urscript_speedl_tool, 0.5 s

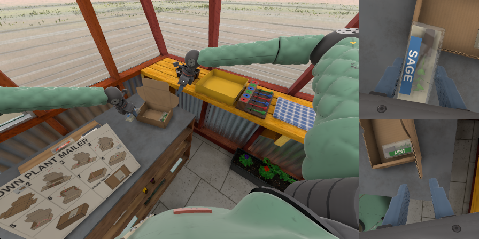R 5 438 649, -31 95 9, 34 2 94, 30. L -312 562 561, 11 94 32, 95 0 -33, 47. Base. Head -13 47. Camera 1482, 0 74 67, 100 0 0

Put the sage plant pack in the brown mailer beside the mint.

speedl(in_tool([-0.003, 0.001, -0.001, 0.00, 0.00, 0.00]), a=5) # right
rq_move(185) # right
speedl(in_tool([0.171, 0.174, 0.098, 0.00, 0.01, 0.04]), a=5) # left
rq_move(153) # left
set_base([0.000, 0.000, 0.000])
set_head([0.00, 0.00])
